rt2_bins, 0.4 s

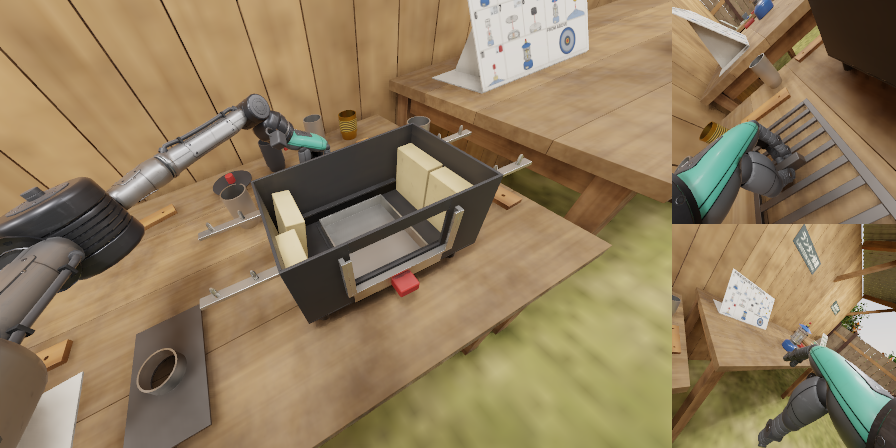R 479 -442 314, 46 1 -89, 89 0 46, 96, tips 16 -13 123, 24 106 124, 6 106 126, -10 40 66, -21 39 59. L 743 287 22, 1 -1 -100, -70 71 -1, 6, tips 15 -34 124, 23 -55 125, 6 -55 126, -10 -40 60, -21 -39 54. Base. Head 20 23. Camera 273 32 390, 62 32 -72, 31 -94 -15

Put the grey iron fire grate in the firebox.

0 128 128 128 128 128 128 0 128 128 128 128 128 128 128 128 128 128 128 128 128 128 128 128 128 137 128 128 128 255 128 128 128 128 128 128 128 128 128 128 128 128 129 130 130 128 128 128 128 128
